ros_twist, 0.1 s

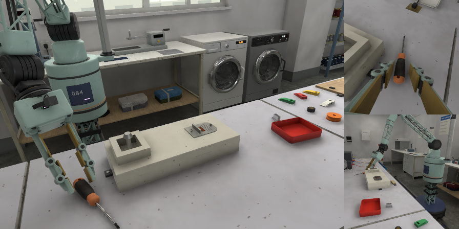R 919 -72 48, 61 22 -76, 35 -94 1, 46. Camera 1455 -29 461, -82 36 -45, 43 90 -5

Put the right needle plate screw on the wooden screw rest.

twist: {linear: {x: -0.051, y: 0.028, z: 0.166}, angular: {x: 0.01, y: 0.03, z: -0.19}}
gripper: {position: 0.019}
